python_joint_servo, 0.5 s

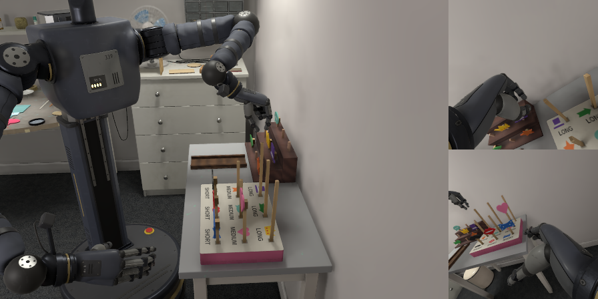R joints 41 45 -54 59 140 -65 -33, 545 -212 125, -39 80 -46, 88 47 8, 96, tips 15 -12 123, 21 106 124, 4 106 125, -13 107 122, -28 104 102. L joints 106 51 -117 123 48 -98 121, 515 296 270, 14 16 -98, -65 -73 -21, 5, tips 15 -33 125, 16 -61 126, 6 -44 74, -10 -40 66, -21 -39 60. Torso joints 675. Base. Camera 1164 -497 719, -64 62 -46, 70 71 -1
right.servo_j([0.721, 0.777, -0.945, 1.027, 2.445, -1.133, -0.575])
right.gripper.move(0.096)
right.move_thumb(0.015, -0.012, 0.123)
right.move_index(0.021, 0.106, 0.124)
right.move_middle(0.004, 0.106, 0.125)
right.move_ring(-0.013, 0.107, 0.122)
right.move_little(-0.028, 0.104, 0.102)
left.servo_j([1.854, 0.890, -2.038, 2.147, 0.842, -1.711, 2.119])
left.gripper.move(0.005)
left.move_thumb(0.015, -0.033, 0.125)
left.move_index(0.016, -0.061, 0.126)
left.move_middle(0.006, -0.044, 0.074)
left.move_ring(-0.010, -0.040, 0.066)
left.move_little(-0.021, -0.039, 0.060)
torso.move(0.675)
base.move(0.000, 0.000, 0.000)

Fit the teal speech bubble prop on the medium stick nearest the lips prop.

right.servo_j([0.721, 0.775, -0.945, 1.024, 2.445, -1.133, -0.577])
left.servo_j([1.926, 1.349, -2.164, 2.320, 0.629, -1.590, 1.898])
left.move_thumb(0.015, -0.032, 0.125)
left.move_index(0.015, -0.061, 0.126)
torso.move(0.676)
